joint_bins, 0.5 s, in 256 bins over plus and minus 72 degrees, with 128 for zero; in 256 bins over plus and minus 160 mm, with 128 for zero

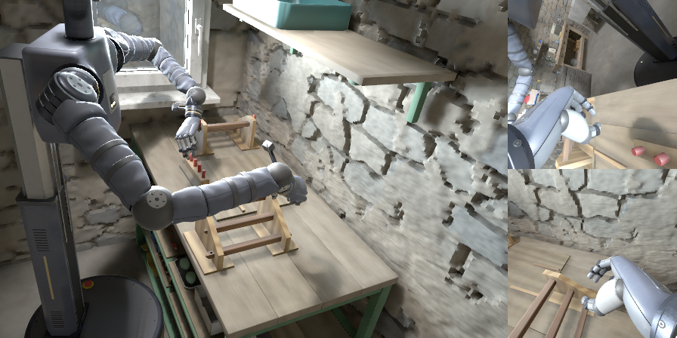R joints 53 41 -52 77 88 -53 10, 631 -157 234, -18 52 -84, 94 34 0, 36, tips 15 21 124, 24 73 125, 7 72 125, -10 40 66, -21 39 60. L joints 52 71 -81 122 106 -47 -101, 349 173 167, 32 -26 -91, 58 81 -3, 7, tips 15 -30 123, 16 -61 124, 6 -44 73, -10 -40 65, -21 -39 58. Torso joints 819. Base. Camera 368 -1132 907, 14 85 -51, 99 -10 12

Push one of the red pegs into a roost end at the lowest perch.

128 128 128 128 128 128 128 98 128 128 128 128 128 128 128 128 128 128 128 128 128 128 128 115 148 128 123 141 143 114 32 128 131 129 128 124 129 128 129 129 129 128 129 128 128 129 128 128 128 128
